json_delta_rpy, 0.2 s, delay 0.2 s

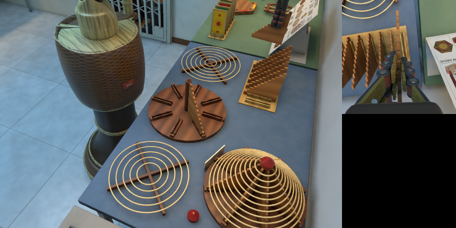R 499 638 246, 1 1 -100, -30 96 1, 5. Base. Camera 987 -455 825, -50 46 -73, 67 74 0

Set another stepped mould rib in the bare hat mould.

{"arm": {"position": {"x": 4.1, "y": -46.8, "z": 0.6}, "rotation": {"roll": -0.1, "pitch": 0.2, "yaw": -16.4}, "grip": 0.00}}
